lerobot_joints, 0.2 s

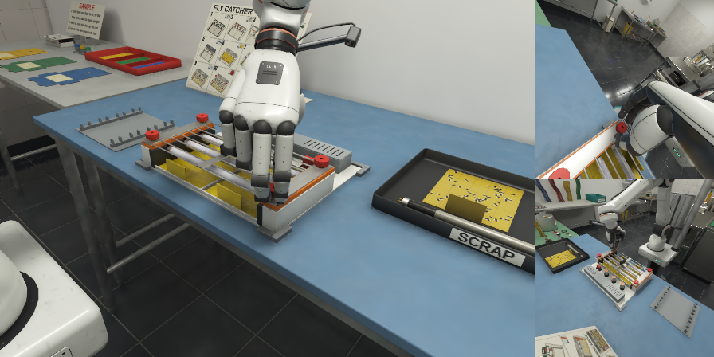R joints 10 16 103 -58 111 110, 461 -167 86, -1 1 -100, -87 -49 0, 35, tips 21 39 177, 34 95 177, 9 95 178, -14 56 89, -31 57 81. Torso joints 416. Base. Camera 77 -471 380, 66 55 -50, 65 -76 1
{"j1.pos": 9.6, "j2.pos": 16.3, "j3.pos": 103.0, "j4.pos": -57.9, "j5.pos": 111.2, "j6.pos": 110.2, "grip.pos": 25, "thumb_x.pos": 20.8, "thumb_y.pos": 38.9, "thumb_z.pos": 176.6, "index_x.pos": 33.5, "index_y.pos": 94.7, "index_z.pos": 177.5, "middle_x.pos": 8.8, "middle_y.pos": 94.7, "middle_z.pos": 178.0, "ring_x.pos": -13.6, "ring_y.pos": 56.0, "ring_z.pos": 89.2, "little_x.pos": -30.8, "little_y.pos": 56.8, "little_z.pos": 81.0, "t1.pos": 416.3, "forward.pos": 0.0, "left.pos": 0.0, "turn_left.pos": 0.0}

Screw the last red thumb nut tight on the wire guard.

{"j1.pos": 5.6, "j2.pos": 9.0, "j3.pos": 112.7, "j4.pos": -61.4, "j5.pos": 97.1, "j6.pos": 102.0, "grip.pos": 26, "thumb_x.pos": 21.0, "thumb_y.pos": 39.4, "thumb_z.pos": 176.6, "index_x.pos": 33.5, "index_y.pos": 94.7, "index_z.pos": 177.5, "middle_x.pos": 8.8, "middle_y.pos": 95.4, "middle_z.pos": 178.0, "ring_x.pos": -13.5, "ring_y.pos": 56.3, "ring_z.pos": 91.6, "little_x.pos": -30.8, "little_y.pos": 56.7, "little_z.pos": 82.9, "t1.pos": 416.3, "forward.pos": 0.0, "left.pos": 0.1, "turn_left.pos": 0.0}
